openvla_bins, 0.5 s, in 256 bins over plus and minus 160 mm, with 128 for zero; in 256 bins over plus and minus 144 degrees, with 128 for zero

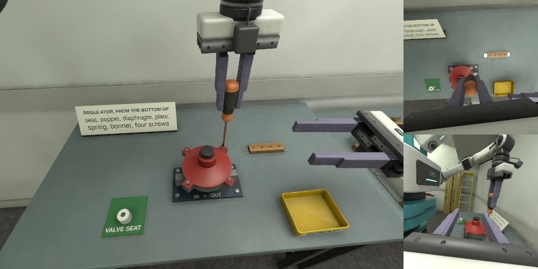R 201 13 334, -100 0 0, 0 -72 70, 70. L 59 -71 392, 0 70 72, 98 -13 12, 29. Base. Head 0 46. Camera 488, 0 -70 -72

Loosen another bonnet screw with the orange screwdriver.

128 128 128 128 128 128 139 127 127 129 128 167 168 0 128 128 128 128 128
